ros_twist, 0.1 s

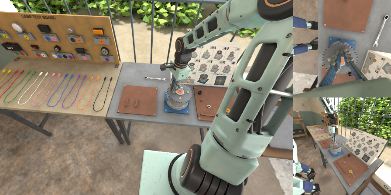R 471 37 137, 0 0 -100, 91 42 0, 12. Base. Camera -9 143 711, 57 6 -82, 11 -99 0

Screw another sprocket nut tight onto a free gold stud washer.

twist: {linear: {x: -0.007, y: 0.001, z: -0.001}, angular: {x: 0.03, y: -0.02, z: -2.21}}
gripper: {position: 0.010}
cmd_vel: {linear: {x: 0.000, y: 0.000}, angular: {z: 0.00}}
